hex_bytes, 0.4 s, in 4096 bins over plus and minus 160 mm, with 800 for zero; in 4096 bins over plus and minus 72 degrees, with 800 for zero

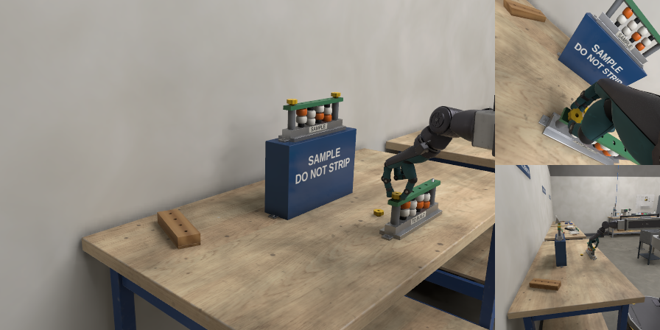R 389 408 1183, 0 100 -1, -65 1 76, 21, tips 13 30 121, 24 64 123, 7 67 123, -8 29 70, -16 30 60. Base. Camera 526, 0 27 96, 100 0 0

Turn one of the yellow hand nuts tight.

80D81F8037FE808D0FF548128307DF7F97EA7F57FF7DD7EF8027FB7D77F980D7E3800800800
